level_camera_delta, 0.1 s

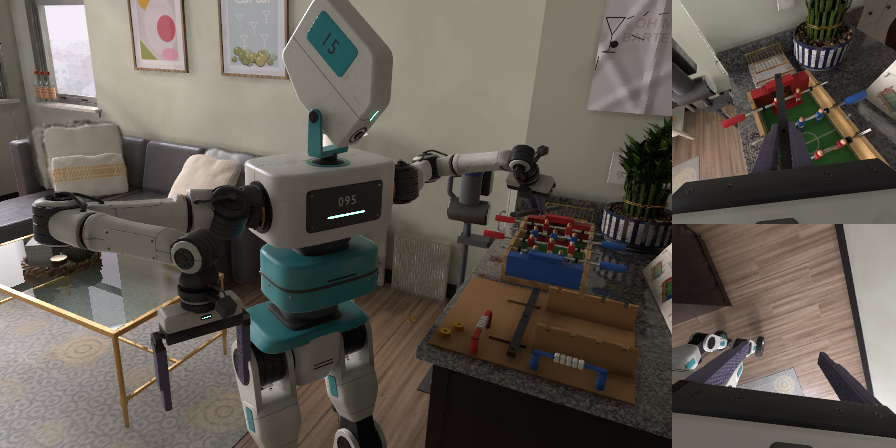R -214 577 751, 0 100 0, -83 0 -56, 128. L 648 483 1533, 48 72 50, 71 1 -70, 17. Base. Camera 655, 1 34 94, 100 -2 0

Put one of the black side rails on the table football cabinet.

R500500500 L468510514508477493483 B500500500
